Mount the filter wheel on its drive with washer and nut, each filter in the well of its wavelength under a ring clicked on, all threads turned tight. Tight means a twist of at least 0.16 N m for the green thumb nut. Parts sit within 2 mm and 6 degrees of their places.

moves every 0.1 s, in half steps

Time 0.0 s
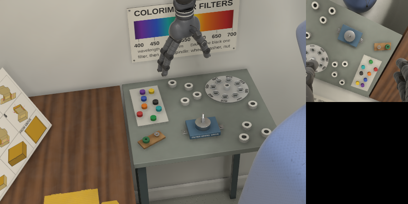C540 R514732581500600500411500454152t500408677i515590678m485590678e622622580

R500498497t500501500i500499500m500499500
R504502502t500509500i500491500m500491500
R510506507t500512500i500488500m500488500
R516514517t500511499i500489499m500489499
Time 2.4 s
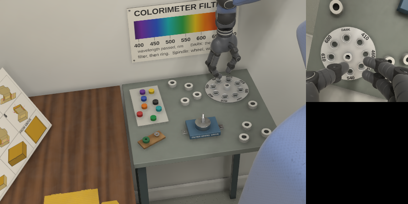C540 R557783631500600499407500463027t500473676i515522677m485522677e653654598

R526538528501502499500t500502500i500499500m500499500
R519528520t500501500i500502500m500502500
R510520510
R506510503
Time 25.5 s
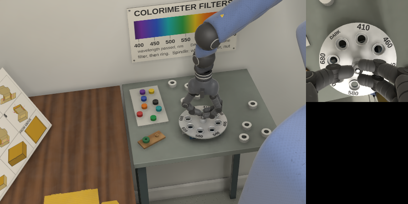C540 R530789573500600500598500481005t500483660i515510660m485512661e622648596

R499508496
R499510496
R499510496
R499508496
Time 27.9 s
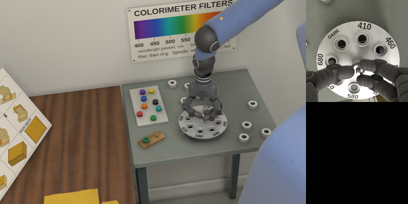C540 R530792573500600500598500482005t500484659i515513661m485511659e621651597

R500496497500502500500t500495499i500507499m500509500
R500482497t500494500i500508500m500509501
R500466497
R499456496i500502500
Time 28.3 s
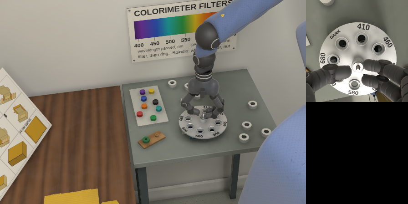C540 R530788573500600500598500481019t500478658i515520660m485520660e623649596

R499458496
R499472499
hold
hold
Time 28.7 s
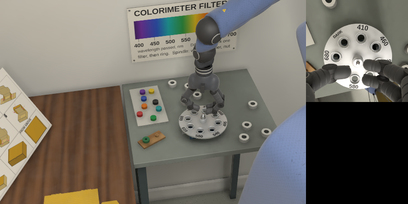C540 R530783573500600500598500481020t500478658i515520660m485520660e624646595

hold
Rt500500501
Rt500492508i500508507m500508507
Rt500471519i500530518m500529518
Rt500451519i500548519m500547519
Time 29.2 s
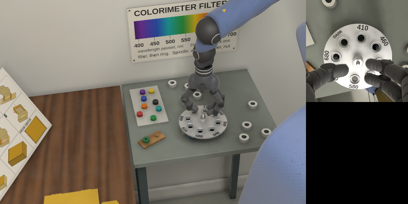C540 R530783573500600500598500481041t500467669i515531669m485531669e624646595

Rt500447510i500554510m500554510
Rt500460500
Rt500478496i500523497m500523497
hold
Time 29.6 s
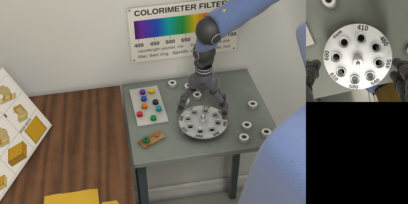C540 R530783573500600500598500481151t500411678i515585680m485585680e624646595

hold
R494492497500498500500t500503499i500497499m500497499
R489486494500496500500t500512500i500489500m500489500
R482480492500494500500t500513500i500489500m500489500
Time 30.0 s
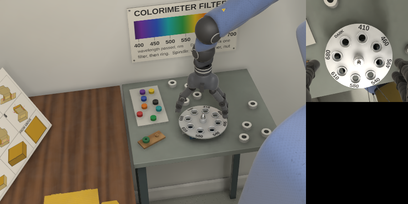C540 R529782573500600500599500483147t500414677i515584679m485584679e624645595

R475478491500490500500t500511500i500489500m500489500
R466478488501486499500t500507500i500490500m500490500e469484488
R458480485501484499500t500505500i500490500m500490500e459484486
R450486484500482500500t500505500i500490500m500490500e455490487
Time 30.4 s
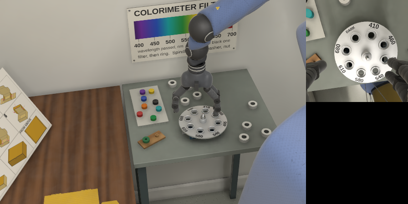C540 R523778571500600500600500492121t500427677i515570679m485570679e617642592

R445492483500478500500t500506500i500489500m500490500
R443496483500476500500t500507500i500489500m500490500
R441498481500476500500t500508500i500489500m500489500
R443504483500478500500t500508500i500489500m500489500
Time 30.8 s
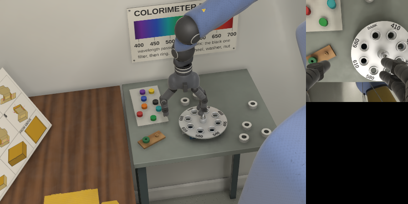C540 R511777568501600500600500508100t500435677i515557679m485557679e606641589

R444510481501478501500t500508500i500489500m500489500
R444516481501478501500t500508500i500488500m500489500
R445518483501478501500t500509500i500488500m500488500
R445522483500478500500t500509500i500488500m500488500e444514487
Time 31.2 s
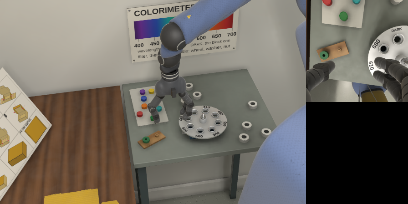C540 R499781564500600500597500524076t500445677i515543679m485544679e594643587

R445522483499478501500t500510500i500487500m500487500e447514487
R445522483500480500500t500511499i500487499m500487499
R447522484501480501500t500512499i500488499m500488499
R448524483501480501500t500512500i500494500m500494500
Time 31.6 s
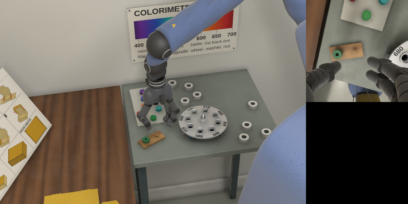C540 R488786561501600500592499539048t500458676i515528678m485528678e581646583

R451524483501480501500t500512500i500496500m500496500
R455522484501482501500t500512500
R462520489501486501500t500501500i500497500m500497500
R471518492500488500500t500502499i500496499m500495499
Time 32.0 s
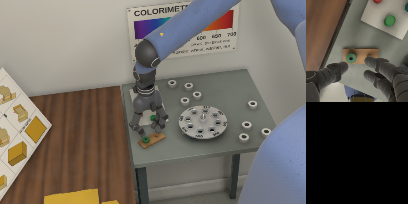C540 R479791559500600500586500550031t500471676i515524678m485524678e572649580

R478518491500490500500t500501500i500499500m500499500
R485514492t500505499i500499499m500499499
R492510494501498501500t500505499i500498499m500499499
R494504497t500499500i500502500m500501500
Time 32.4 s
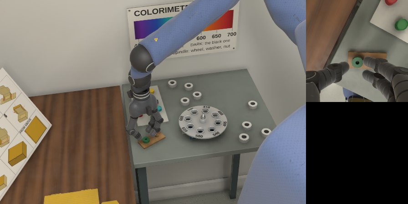C540 R475795558500600500584500554025t500474676i515521677m485522677e568652578

Rt500501500i500500501m500499500
R500498497t500502500i500499500
Rm500498500
R500500497t500500501i500502500m500503501
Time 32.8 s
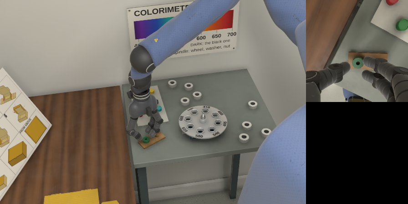C540 R475795558500600500584500554023t500475675i515521677m485521677e568652578

R499510499
R499522499
R497528497500498500500
R497524497
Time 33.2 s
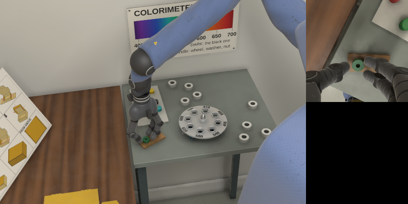C540 R475799558500600500584500555027t500474676i515523678m485524678e567655579

R500514497500500500500
hold
hold
hold
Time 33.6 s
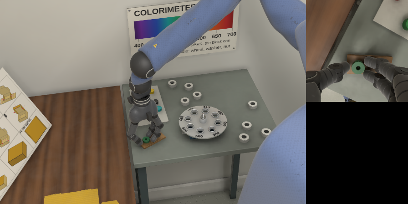C540 R475801558500600500584500555027t500474676i515523678m485524678e566656579

Rt500504500i500497500m500496500
Rt500505500i500496500m500495500
Rt500505500m500495500
Rt500505500i500496500m500495500
Rt500501499i500501500m500499499
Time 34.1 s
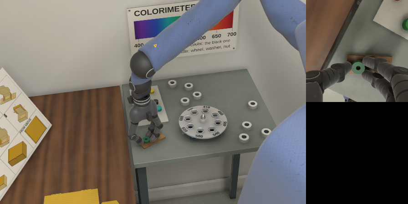C540 R475801558500600500584500555020t500478677i515520678m485520679e566656579

Rt500504498i500498499m500497498
Rt500507497i500495498m500494498
Rt500509497i500493498m500493498
R500494497
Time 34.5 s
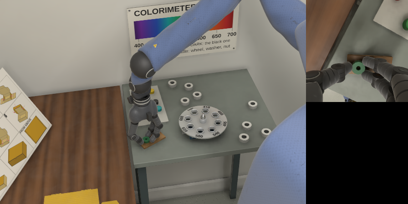C540 R475801558500600500584500555018t500479676i515520677m485520678e566656579

R500480497m500493498
R501462499500498500500e509476495
R516450502500490500500e523462495
R537444507500480500500e540454501
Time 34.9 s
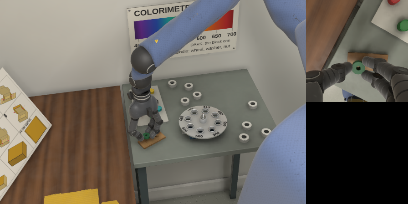C540 R476795558500600500582500557018t500480676i515520678m485520678e569651578

R572444515500462500500e568442508
R600448524500444500500
R614454528499436499500
R619458531499434499500
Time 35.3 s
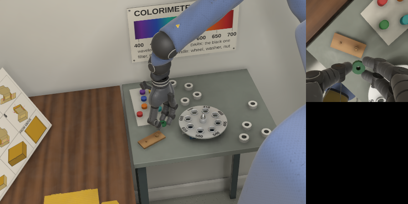C540 R495784563499600500557500582018t500480676i515520678m485520678e586637580

R621462529499432499500e606442505
R622468528500430497500
R615474526500432497500
R604486523500440497500
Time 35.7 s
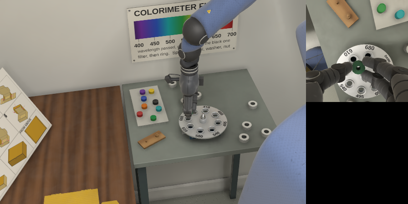C540 R520778569499600500511500599018t500480676i515520678m485520678e609626581

R572506515499460499500e567508519
R538522508499478499500e540540534
R511522503e513540529
Re501518513
